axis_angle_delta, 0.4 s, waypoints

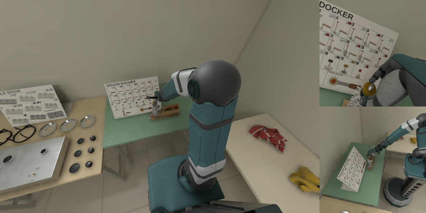R 551 106 187, 8 29 -95, 98 -22 2, 21, tips 14 21 124, 15 69 125, 6 45 63. Base. Head -10 50. Camera 16 160 778, 63 -11 -77, -17 -98 0

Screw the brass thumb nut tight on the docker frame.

position: -0.1 0.4 0.0; rotation: -0.61 -0.09 0.79 51.1; gripper: 2.1; thumb: 0.0 0.1 0.0; index: 0.0 0.3 0.0; middle: 0.0 -0.1 0.9
base: 0.0 0.0 0.0
